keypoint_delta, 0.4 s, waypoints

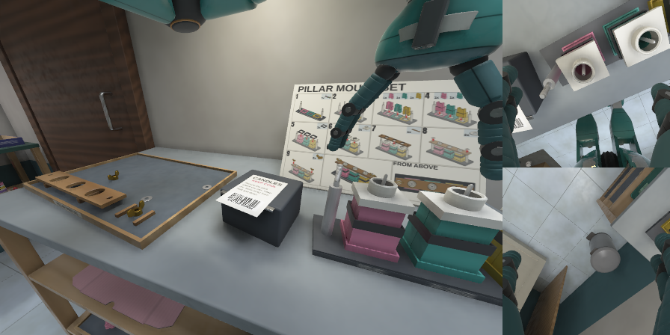R 400 -95 -138, 0 100 0, -42 0 91, 126, tips 0 -75 146, 12 74 147, -12 74 147. L 182 56 202, 3 100 1, 65 -1 -76, 126, tips 0 75 145, 12 -74 147, -12 -73 147. Base. Head 40 22. Camera 221, 0 37 93, 100 0 0

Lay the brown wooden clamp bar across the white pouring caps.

R500500500 L500500500497500503503500497i500499500m500499500 B495515500
